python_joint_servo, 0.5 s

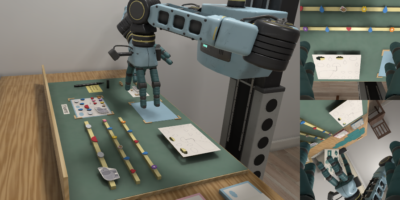R joints 98 53 -102 122 -43 33 68, 379 23 197, -8 87 -48, -86 19 47, 112, tips 19 -66 131, 19 66 131, -19 66 131, -19 -66 131. L joints 97 48 -85 102 -84 98 -35, 471 189 173, 0 0 -100, 0 -100 0, 112, tips 19 66 131, 19 -66 131, -19 -66 131, -19 66 131. Torso joints 634. Base. Camera 737 875 451, -36 -85 -37, -93 37 5
right.servo_j([1.712, 0.930, -1.779, 2.133, -0.751, 0.579, 1.190])
right.gripper.move(0.112)
right.move_thumb(0.019, -0.066, 0.131)
right.move_index(0.019, 0.066, 0.131)
right.move_middle(-0.019, 0.066, 0.131)
right.move_ring(-0.019, -0.066, 0.131)
left.servo_j([1.686, 0.831, -1.489, 1.782, -1.459, 1.717, -0.609])
left.gripper.move(0.112)
left.move_thumb(0.019, 0.066, 0.131)
left.move_index(0.019, -0.066, 0.131)
left.move_middle(-0.019, -0.066, 0.131)
left.move_ring(-0.019, 0.066, 0.131)
torso.move(0.634)
base.move(0.000, 0.000, 0.000)

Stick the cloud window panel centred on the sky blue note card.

right.servo_j([1.831, 0.972, -1.784, 2.314, -1.305, 1.146, 1.310])
left.servo_j([1.687, 0.830, -1.489, 1.780, -1.458, 1.718, -0.610])
